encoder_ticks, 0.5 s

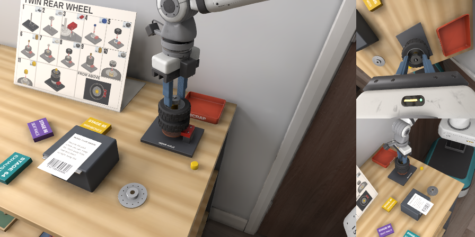R joints 20 33 79 0 68 -167, 631 -205 138, 0 0 -100, -54 -84 0, 36. Torso joints 317. Camera 553 304 492, 10 -77 -63, -99 -17 4
2273,2419,2949,2048,2821,150,36,317

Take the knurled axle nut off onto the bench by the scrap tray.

2273,2419,2947,2051,2823,676,36,317
